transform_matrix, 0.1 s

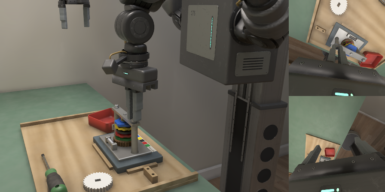R 530 -240 1169, 0 0 -100, -71 -70 0, 110. L 433 273 986, 0 0 -100, 45 -89 0, 10. Camera 589 906 1239, -26 -92 -30, -96 27 0
right matrix: 0.702 -0.712 0.000 0.530 -0.712 -0.702 0.004 -0.240 -0.003 -0.003 -1.000 1.169; gripper: 0.110
left matrix: 0.893 0.449 0.003 0.433 0.449 -0.893 0.001 0.273 0.003 0.001 -1.000 0.986; gripper: 0.010

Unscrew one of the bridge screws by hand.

right matrix: 0.702 -0.712 0.000 0.530 -0.712 -0.702 0.004 -0.240 -0.003 -0.003 -1.000 1.168
left matrix: 0.549 0.836 0.002 0.433 0.836 -0.549 0.002 0.273 0.003 0.001 -1.000 0.986; gripper: 0.000
